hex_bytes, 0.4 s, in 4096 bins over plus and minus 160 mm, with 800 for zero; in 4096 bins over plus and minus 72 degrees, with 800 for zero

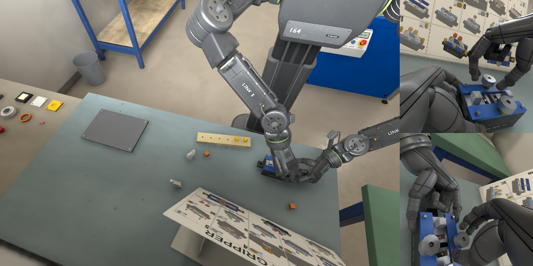R 250 616 255, -1 100 0, 50 0 -87, 29, tips 12 18 104, 20 60 105, 5 60 105, -8 35 51, -18 34 46. L 292 647 268, -81 53 26, 31 0 95, 35, tips 12 -7 104, 13 -72 105, 5 -37 52, -8 -36 47, -18 -36 43. Base. Camera 677, -1 84 54, 100 1 0

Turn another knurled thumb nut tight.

7FB7F3730800800800A2080780E8008008008008008008008027EC83680F7EC819800800800800800800C07800800800800800800800800800800800800800800800800800800
